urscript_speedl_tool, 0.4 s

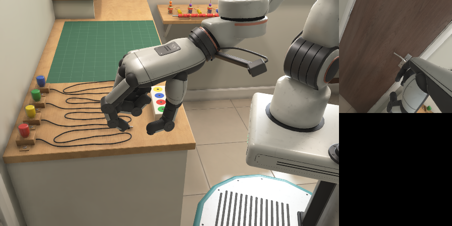R -53 376 473, -32 94 -14, -88 -35 -32, 23, tips 23 32 156, 25 91 157, 9 62 105, -14 57 94, -30 55 85. Base. Camera 562, 2 57 82, 100 -4 0

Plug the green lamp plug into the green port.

speedl(in_tool([-0.097, 0.037, 0.014, -0.07, 0.09, -0.43]), a=5)
rq_move(234)
set_thumb([0.001, 0.011, -0.002])
set_index([0.001, -0.003, 0.000])
set_middle([0.000, 0.000, 0.000])
set_ring([0.000, 0.000, 0.000])
set_little([0.000, 0.000, 0.000])
set_base([0.000, 0.000, 0.000])
